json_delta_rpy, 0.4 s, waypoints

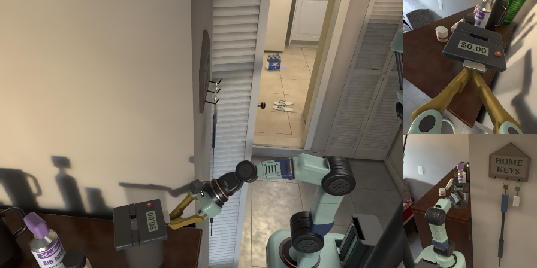R 412 66 1426, 78 33 -53, 39 -92 -1, 0. Camera 282 557 2077, 9 -80 -60, -99 -11 0

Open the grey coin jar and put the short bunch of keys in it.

{"arm": {"position": {"x": 3.5, "y": 1.6, "z": 32.9}, "rotation": {"roll": 0.7, "pitch": -2.0, "yaw": 0.4}}}
